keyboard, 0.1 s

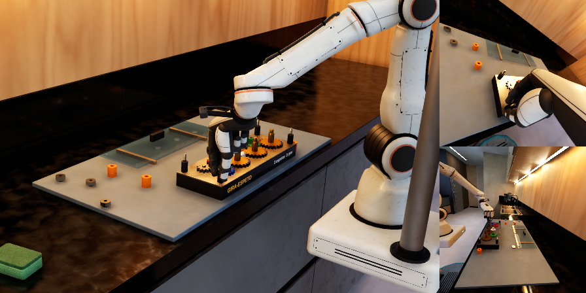R 38 646 1510, 0 100 0, -29 0 96, 11, tips 21 48 177, 34 81 178, 9 81 178, -14 61 80, -31 60 72. Base. Camera 736, 2 36 93, 100 -5 0

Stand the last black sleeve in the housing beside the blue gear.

> a2 r16 w2 z5 thumb 0 -2 0 index 0 4 0 middle 0 3 0 ring 0 -1 1
